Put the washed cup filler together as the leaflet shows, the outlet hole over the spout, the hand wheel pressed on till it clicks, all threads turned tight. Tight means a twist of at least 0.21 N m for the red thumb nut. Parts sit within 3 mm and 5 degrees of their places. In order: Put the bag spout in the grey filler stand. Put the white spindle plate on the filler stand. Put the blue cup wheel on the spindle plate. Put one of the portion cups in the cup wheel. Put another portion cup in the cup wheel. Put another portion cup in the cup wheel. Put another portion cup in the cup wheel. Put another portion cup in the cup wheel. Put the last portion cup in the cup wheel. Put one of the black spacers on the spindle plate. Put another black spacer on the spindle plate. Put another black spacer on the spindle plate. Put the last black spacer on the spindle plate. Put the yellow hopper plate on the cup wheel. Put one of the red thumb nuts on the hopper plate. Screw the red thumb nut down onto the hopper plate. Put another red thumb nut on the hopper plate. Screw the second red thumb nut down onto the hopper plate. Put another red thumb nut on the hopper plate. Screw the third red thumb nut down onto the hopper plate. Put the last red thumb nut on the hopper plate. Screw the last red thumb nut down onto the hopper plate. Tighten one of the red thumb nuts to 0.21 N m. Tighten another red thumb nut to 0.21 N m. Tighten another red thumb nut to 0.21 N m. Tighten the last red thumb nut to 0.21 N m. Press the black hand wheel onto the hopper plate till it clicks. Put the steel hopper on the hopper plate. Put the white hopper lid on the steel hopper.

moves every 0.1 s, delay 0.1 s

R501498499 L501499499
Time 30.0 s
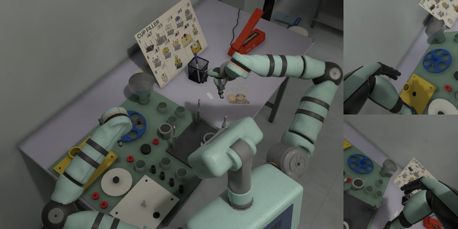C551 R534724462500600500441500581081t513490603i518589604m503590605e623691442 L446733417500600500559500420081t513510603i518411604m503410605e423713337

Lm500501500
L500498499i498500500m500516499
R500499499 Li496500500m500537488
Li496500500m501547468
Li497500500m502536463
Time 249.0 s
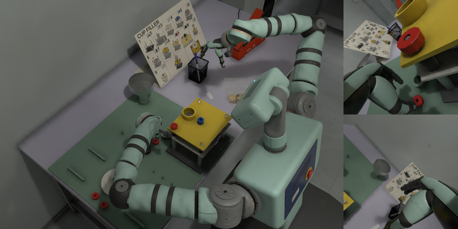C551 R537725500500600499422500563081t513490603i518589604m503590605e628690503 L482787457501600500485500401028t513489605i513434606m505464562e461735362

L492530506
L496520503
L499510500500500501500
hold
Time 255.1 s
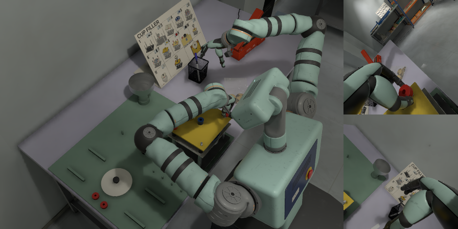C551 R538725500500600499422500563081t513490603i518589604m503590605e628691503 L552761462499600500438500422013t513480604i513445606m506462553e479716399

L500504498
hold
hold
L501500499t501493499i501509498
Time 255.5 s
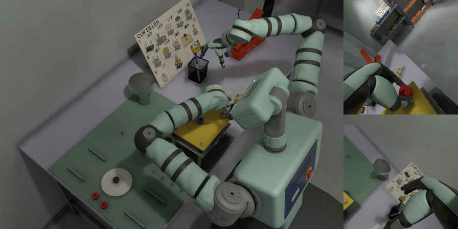C551 R538725500500600499422500563081t513490603i518589604m503590605e628691503 L552763462499600500438500422013t513479604i513445606m506462553e479717400

L501500501t500498499i500503499
L500500500t500501500i500499500
L499500498i500498500
L499500497t500501500i500497500
L498499496t500502500i500497500
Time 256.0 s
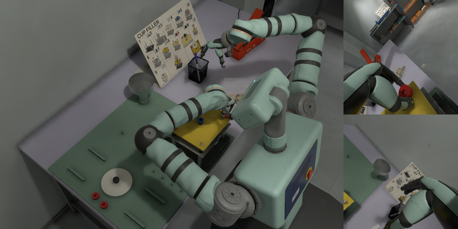C551 R538725500500600499422500563081t513490603i518589604m503590605e628691503 L552763463499600500438500422016t513481605i513444606m506462553e479717400

L498498495t500505500i500493500m500500501
L498498495t500510500i501488499m500501505
L498499496500500499500t500514500i501482499m500500505
L498499497t500517500i500483499m500500505
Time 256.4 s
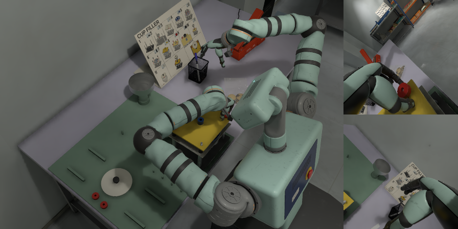C551 R538725500500600499422500563081t513490603i518589604m503590605e628691503 L551763461499600500438500422024t513486605i513436606m506463554e478717399

L498498496t500518499i500484499m500500505
L498498496t500515498i500487498
L499499496i500492499
L499499496t500505499m500500501
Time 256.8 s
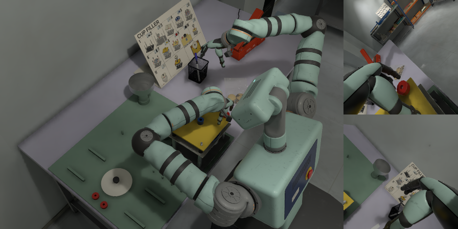C551 R538725500500600499422500563081t513490603i518589604m503590605e628691503 L550763460500600500438500422054t513506604i513415604m506463561e477718397

L498498496
L498498496
L498499496
L498499496
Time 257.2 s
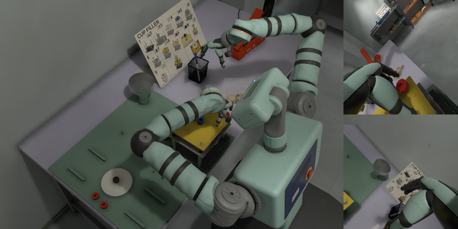C551 R538725500500600499422500563081t513490603i518589604m503590605e628691503 L549763459500600500438500422061t513511603i513411604m506463562e476718396

L498499496
L498499495
L497499491
L497498487
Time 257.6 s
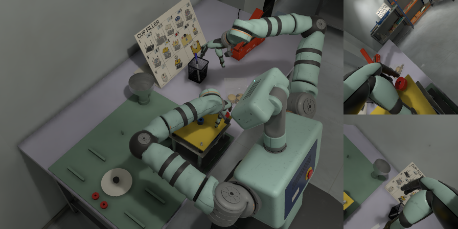C551 R538725500500600499422500563081t513490603i518589604m503590605e628691503 L548763458500600500438500422061t513511603i513411604m506463562e475718395

L500498484
L501499482
L493499480
L483499481i500505502
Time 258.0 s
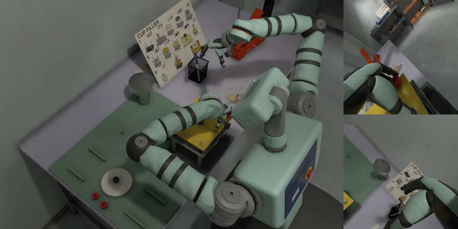C551 R538725500500600499422500563081t513490603i518589604m503590605e628691503 L548763452500600500438500422063t513511603i513408602m506463562e473717391

L483499494
L488499510i497505501
L493499517i498502500
L497499519i497497499
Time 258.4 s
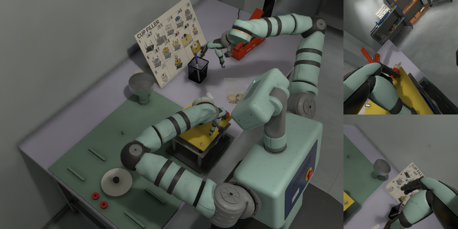C551 R537724500500600499422500562081t513490603i518589604m503590605e628691503 L542763450501600500437501422059t513511603i515416606m506463562e470718386

L509498519i498492498
L520498517i499488497
L520499503i501487496
L513499488i503491497
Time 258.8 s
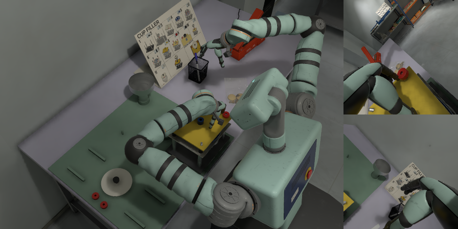C551 R537725500500600499422500563081t513490603i518589604m503590605e628691503 L544763458501600500438500422059t513511603i510416605m506463562e473718392

L507498481i502498499
L503499480i502502501
L492499480
L482499482i500504502
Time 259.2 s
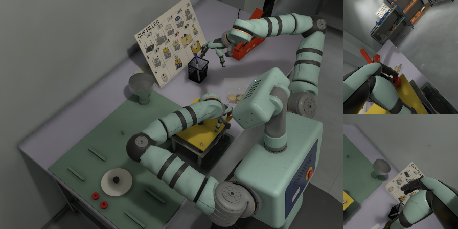C551 R538724500500600499422500563081t513490603i518589604m503590605e628691503 L548763452500600501438500422063t513511603i513408602m506463562e473717391

L484499495
L490499510
L494499517
L497499519i498495498
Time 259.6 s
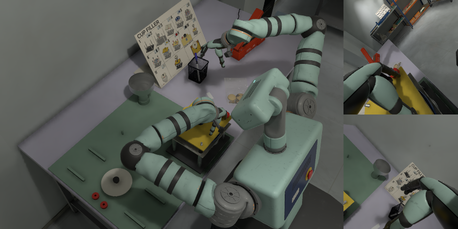C551 R537724500500600499422500563081t513490603i518589604m503590605e628691503 L542763450501600500437501422059t513511603i515416606m506463562e470718386

L508499520i497491497
L519499518i498486495
L520499504i501484495
L514499488i503489496
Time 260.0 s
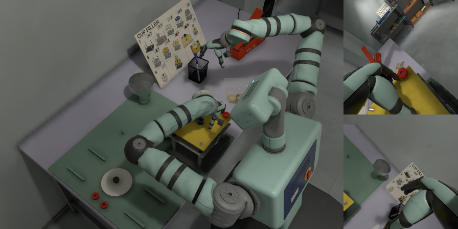C551 R537725500500600499422501563081t513490603i518589604m503590605e628691503 L543764458501600500438500422059t513511603i510415605m506463562e473718392

L508499481i502493497
L503499480
L492499480i502498499
L482499483i501500500
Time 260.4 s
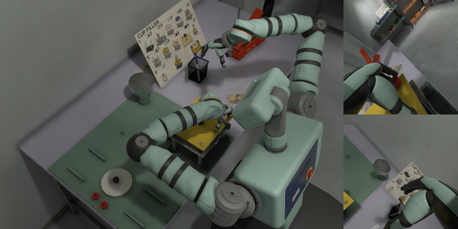C551 R538724500500600499422500563081t513490603i518589604m503590605e628691503 L548764452500600500438500422064t513511603i513406602m506463562e473717391

L484499496i499503501
L490498510i498503501
L492499517i495502500
L494501521i492498498
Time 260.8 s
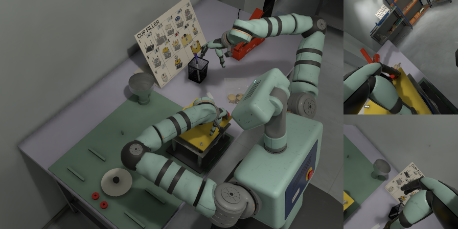C551 R538724500500600500422500563081t513490603i518589604m503590605e628691503 L543763449501600500437501423060t513511603i519413605m506463562e470718386

L506501523i492491496
L518499520i495486495
L520499504i499483494
L515498488i501486495
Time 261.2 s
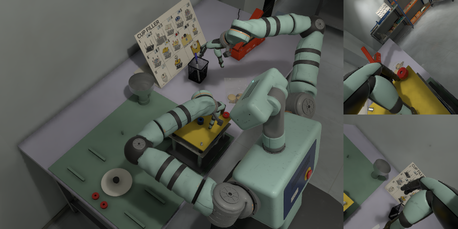C551 R537725500500600499422501563081t513490603i518589604m503590605e628691504 L543764458501600500438500422058t513511603i509418605m506463562e473718392

L509498481i502491496
L503499480i503495498
L491499480i502502501
L482499483i502504502
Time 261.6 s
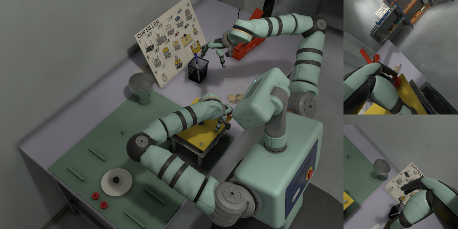C551 R538724500500600499422500563081t513490603i518589604m503590605e628691503 L548764452500600500438500422064t513511603i511405601m506463562e473717391

L484499496i500506502
L488499510i498505502
L490500519i496502500
L493500523i495497498
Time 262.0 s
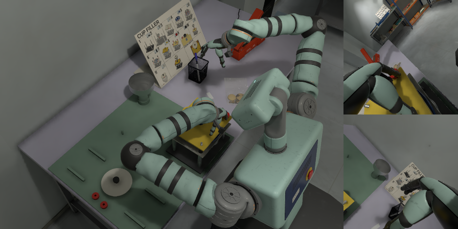C551 R538724500500600500422500563081t513490603i518589604m503590605e628691503 L542764449501600501437501422059t513511603i517415606m506463562e469718386

L509499522i496492497
L524499517i497489496
L521498507i500491497
L510498500i501493498
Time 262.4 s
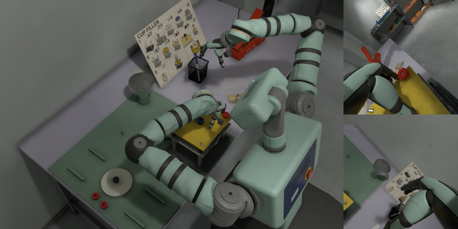C551 R537725501500600499422501563081t513490603i518589604m503590605e628691503 L544764458501600500438500422060t513511603i510414605m506463562e474718393

Li502498500
Li501501501
hold
hold
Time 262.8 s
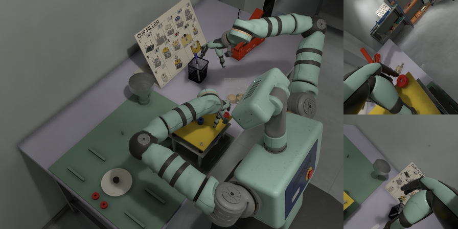C551 R538724500500600499422500563081t513490603i518589604m503590605e628691503 L547764459500600500438500422062t513511603i512409603m506463562e475718394

L502498493
L503497486
L504498482
L503499481
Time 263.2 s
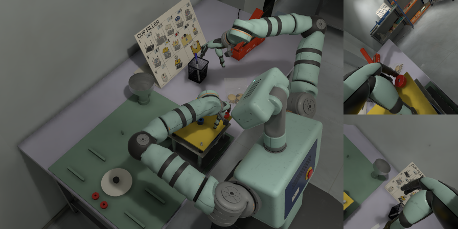C551 R538725500500600499422500563081t513490603i518589604m503590605e628691503 L547764456500600500438500422062t513511603i512410603m506463562e474717393

L493499480i501503501
L483499481i501505502
L483499494
L488499510i498506502
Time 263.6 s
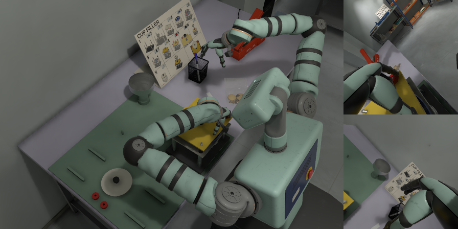C551 R538725500500600499422500563081t513490603i518589604m503590605e628691503 L545764448500600500437501422063t513511603i516408603m506463562e470717387

L492499518i496504501
L495500521i495498499
L507500521500499501500i496492497
L519499520i496487496
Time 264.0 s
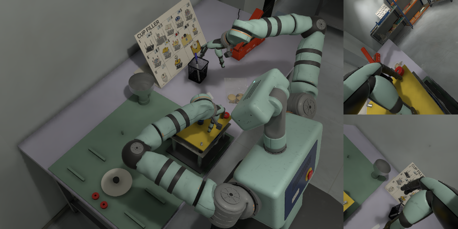C551 R537724500500600499422500563081t513490603i518589604m503590605e628691503 L540764454501600500437500422055t513511603i514423607m506463562e471718388

L518498511i499485495
L509498503i501490496
Li502498500
Li502502501
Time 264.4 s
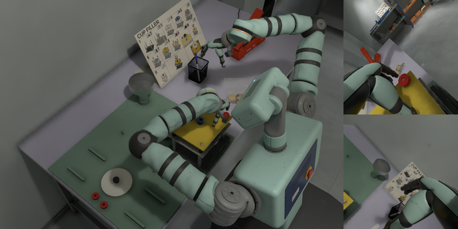C551 R538725500500600499422500563081t513490603i518589604m503590605e628691503 L546764460500600500438500422062t513511603i511409602m506463562e475717394

Li502503502
Li501502501
L502498494
L505498486
